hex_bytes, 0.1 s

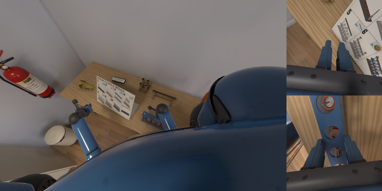R 122 802 226, 0 100 -1, 40 0 92, 44. L -449 725 314, -21 71 67, 96 0 30, 16. Base. Camera 1739, 0 87 49, 100 0 0

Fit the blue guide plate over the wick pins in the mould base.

801800833800800800A40800800800800800800D57800800800
